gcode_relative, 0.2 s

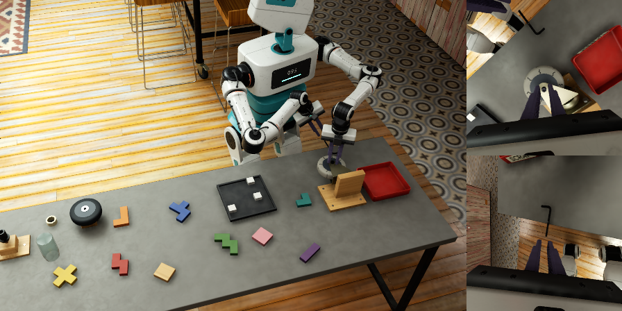R 281 93 909, 13 48 -87, -23 -84 -50, 16. L 497 -20 968, 1 -1 -100, 71 70 0, 21. Base. Camera 1456 -1081 2342, -61 37 -70, 52 86 0

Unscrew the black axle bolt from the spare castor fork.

T2 G91 G1 X0.3 Y0.3 Z0.1 A0.0 B0.0 C-0.3 S8.7
